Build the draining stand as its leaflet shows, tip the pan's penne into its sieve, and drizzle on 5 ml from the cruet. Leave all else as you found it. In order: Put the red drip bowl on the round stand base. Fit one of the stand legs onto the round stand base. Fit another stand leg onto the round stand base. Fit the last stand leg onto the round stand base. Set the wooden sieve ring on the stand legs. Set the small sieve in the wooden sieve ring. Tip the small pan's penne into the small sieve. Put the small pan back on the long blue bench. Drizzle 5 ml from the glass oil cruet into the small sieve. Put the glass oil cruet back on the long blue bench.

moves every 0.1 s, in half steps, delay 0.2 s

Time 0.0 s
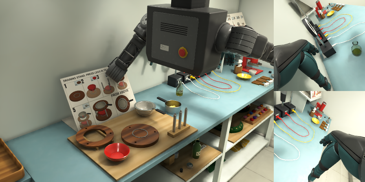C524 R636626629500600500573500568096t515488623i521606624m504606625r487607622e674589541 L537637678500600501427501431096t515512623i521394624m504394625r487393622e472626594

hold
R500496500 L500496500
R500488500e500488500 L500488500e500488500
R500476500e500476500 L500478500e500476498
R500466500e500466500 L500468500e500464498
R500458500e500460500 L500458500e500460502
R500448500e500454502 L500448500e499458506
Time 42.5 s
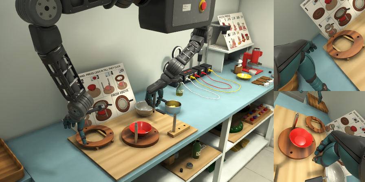C524 R517656550500600500403500474006t516535624i523553625m507558625r490543556e588579629 L440656480500600500554500416096t515526615i521380615m504380617r487379613e431523439

R409504456500480500500t500512496i499496498m499492496e402514476
R419510460500482500500t500513496m499491496e412508474
R445532474500488500500e440508473
R472550486e471510474
R493548496498498500500
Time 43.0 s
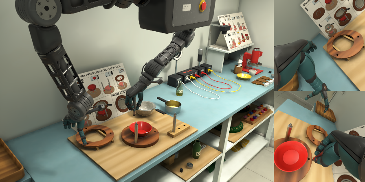C524 R494659540500600501409501459006t516535624i523553625m506558625r490543556e564582623 L439656480500600500554500416096t515526615i521380615m504380617r487379613e431523439

R500534498
R502516500t499510497i500497499m500492496
Rt499508498i500498500m500493497
R499500502
hold
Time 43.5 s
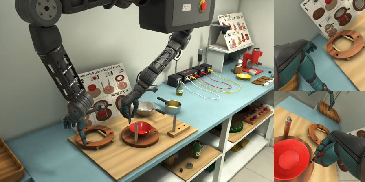C524 R493667540500600500409500458006t515535624i524553625m506558625r490543556e563584619 L440656480500600500554500416096t515526615i521380615m504380617r487379613e431523439

R500502500
R504510499
R508518500
R508518500
R504514501
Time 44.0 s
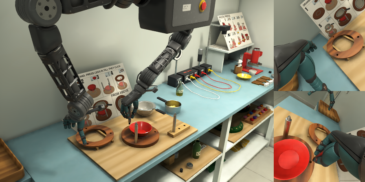C524 R494668540500600500409500458006t515534624i524553625m506558625r490543556e564584619 L440656480500600500554500416096t515526615i521380615m504380617r487379613e431523439

R498512500
R494510501
R494508501
R496508501
R498508500
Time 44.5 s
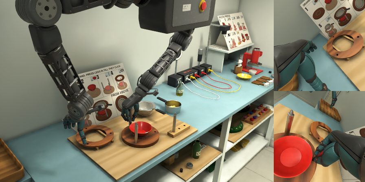C524 R494672540500600500409500458006t515534624i524553625m506558625r490543556e564585617 L440656480500600500554500416096t515526615i521380615m504380617r487379613e431523439

R500506500
R500504500
hold
hold
hold
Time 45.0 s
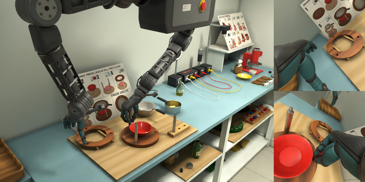C524 R494674540500600500409500458006t515534624i524553625m506558626r490543556e564585616 L440656480500600500554500416096t515526615i521380615m504380617r487379613e431523439

R500512500t498506498i500500499m500494497
R500526500t498504499m500495498r500500501
R501532498t498503499m500496498r500500502
R502536501i500500501r500499503
R502532501t500504499r500499503e495506487
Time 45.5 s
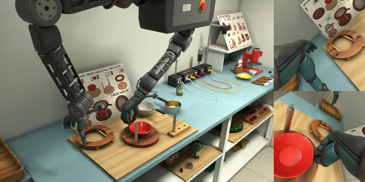C524 R493678540500600499409500458007t514533624i524553625m506558625r490543557e564586614 L440656480500600500554500416096t515526615i521380615m504380617r487379613e431523439

R505534505t502505499i499499500m500499500e495504489
R507532504t502505499r500499502
R508528506r500499502
R508518506
R508506506t501505499i500501500r500500502
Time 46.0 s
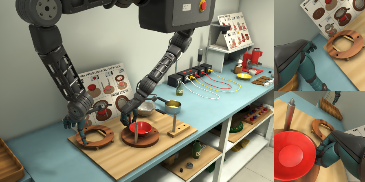C524 R493679539499600499409499458009t514530625i523552625m506556624r490541560e563586613 L440656480500600500554500416096t515526615i521380615m504380617r487379613e431523439

R507494504
R507486503502500500500m500499500
R502478501i500499500r500500501
R500478500
R500486500
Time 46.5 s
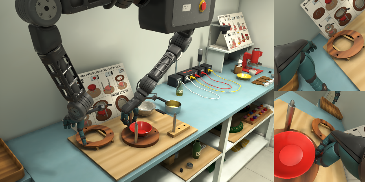C524 R494677540500600500409501458009t515533624i523554625m507559626r490541562e564586615 L440656480500600500554500416096t515526615i521380615m504380617r487379613e431523439

Rt500502500
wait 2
Rt500501500i500499500m500499500
Rt500500499i500501500m500500501
Rt500498500i500502500m500502500
Rt500496500i500505500m500504499
Rt500490500i500514500m500511499r500500501
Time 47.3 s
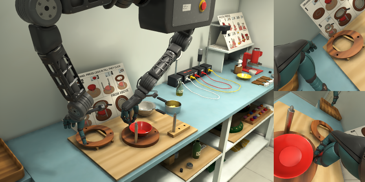C524 R494674540500600500409500458011t515532625i524555626m507559627r490541563e564585616 L440656480500600500554500416096t515526615i521380615m504380617r487379613e431523439

Rt500492500i500515500m500511500r500500502
Rm500507500
Ri500504500r500500502
hold
hold
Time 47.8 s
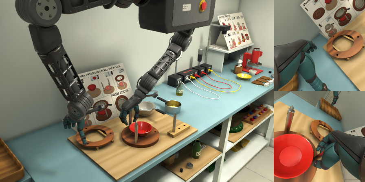C524 R494674540500600500409500458033t515523625i524570626m507571626r490541565e564585616 L440656480500600500554500416096t515526615i521380615m504380617r487379613e431523439

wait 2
R500486500
R500470500
R500444502t500501500e496486528
R500420502e494480536
R504402501500498500500e495476540
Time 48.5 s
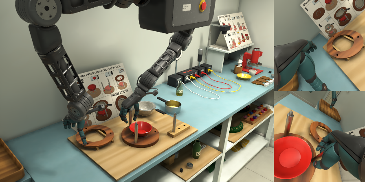C524 R494668540500600500409500458033t515523625i524570626m507571626r490541566e564584619 L440656480500600500554500416096t515526615i521380615m504380617r487379613e431523439

R516404498500494500500e499476539
R550438494500482500500e509476539
R584478489500468500500
R599496485500462500500
R597498485500462500500
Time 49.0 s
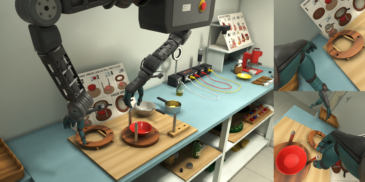C524 R507649538500600500418500443032t515524625i524570626m507571626r490541566e566578630 L440656480500600500554500416096t515526615i521380615m504380617r487379613e431523439

R598500487500462500500
R600500487500462498500e508478527
R600498487500462498500e502478524
R596498488500462500500
R592500489500466500500e521492511
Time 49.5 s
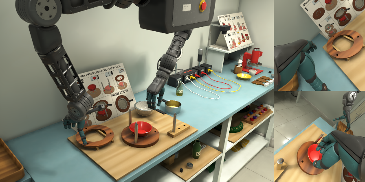C524 R531648535500600500440500420032t515524625i524570626m507571626r490541566e570572637 L440656480500600500554500416096t515526615i521380615m504380617r487379613e431523439

R582498489500468498500e536500504
R559498490500476498500e539502499
R537500493500486500500e532504497
R518500498500494500500e518502498
hold
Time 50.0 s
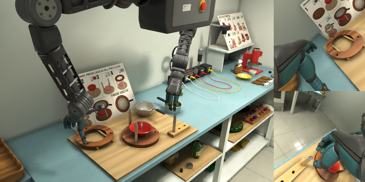C524 R549648532500600500462500408032t515524625i524570626m507571626r490541566e579572638 L440656480500600500554500416096t515526615i521380615m504380617r487379613e431523439

R498500500
hold
R500502500
R500510498
R501522494
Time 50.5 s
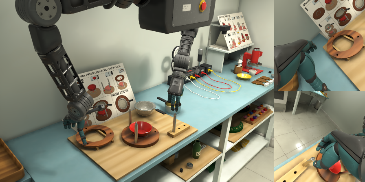C524 R550648532500600500462500407032t515524625i524570626m507571626r490541566e579572638 L440656480500600500554500416096t515526615i521380615m504380617r487379613e431523439

R500542492
R501562494
R500574498
R500576500
R500568500
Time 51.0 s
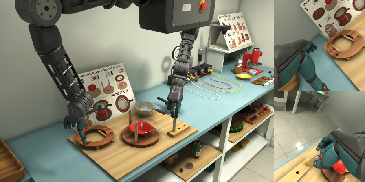C524 R550661531500600500462500407032t515524625i524570626m507571626r490541566e579576633 L440656480500600500554500416096t515526615i521380615m504380617r487379613e431523439

R500558500
R500544500
R500528500
R500514500
hold
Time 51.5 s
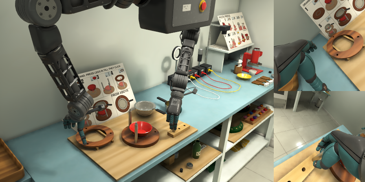C524 R550675531500600500462500407032t515524625i524570626m507571626r490541566e579580628 L440656480500600500554500416096t515526615i521380615m504380617r487379613e431523439

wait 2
Rt500506500i500494500m500494500
hold
Rt500506500i500494500m500494500
Rt500505500i500494500m500494500
Rt500505500i500494500m500494500
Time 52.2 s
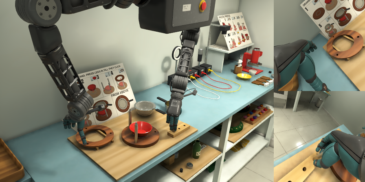C524 R550676531500600500462500407021t515529625i524564626m507565626r490541566e579580628 L440656480500600500554500416096t515526615i521380615m504380617r487379613e431523439

Rt500505500i500493500m500493500
Rt500505499i500493499m500493499
Rt500501499i500493499m500498499
R500500500i500494500
Rt500508498i499499499m499495498
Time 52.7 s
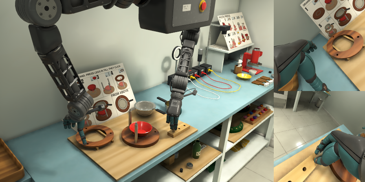C524 R550676531500600500462500407009t515533625i524554625m507558626r490541566e579580628 L440656480500600500554500416096t515526615i521380615m504380617r487379613e431523439

Rt501514496i499498498m499493497r500500497
Rm499493497
R500494500t501511497i499497499r500500497
R500482500t500510497m500492497r500500497
R500468500
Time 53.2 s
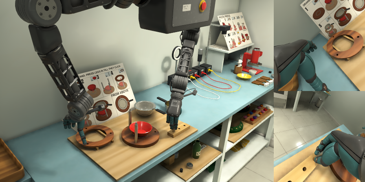C524 R550676531500600500462500407006t516535624i524554625m506558626r490541563e579580628 L440656480500600500554500416096t515526615i521380615m504380617r487379613e431523439

R500454500i499496498r500500497e494486520
R494450499500494500500
R482452500500482500500t499510497r500501497
R471466499500472500500e426480515
R465484500500466500500e421482504
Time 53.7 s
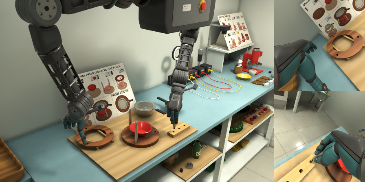C524 R549664531500600500468500405006t516535624i523554625m507558626r490541559e573576633 L440656480500600500554500416096t515526615i521380615m504380617r487379613e431523439

R463496498500464500500i499497499r500501498e413482496
R459500499500464500500e407480491
R461502499500464500500e410476486
R461500499501462498500e413474481
R461500499501462498500e423474477
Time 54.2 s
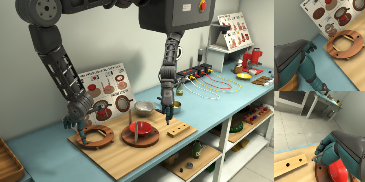C524 R538662531499600500500500400006t516535624i523554625m507558626r490543556e551571632 L440656480500600500554500416096t515526615i521380615m504380617r487379613e431523439

R461500499500464500500e437480476
R463504500500464500500e455490476
R465510500500466500500e473502473
R475516498498474500500t498510497e494514475
R487522497e516526482
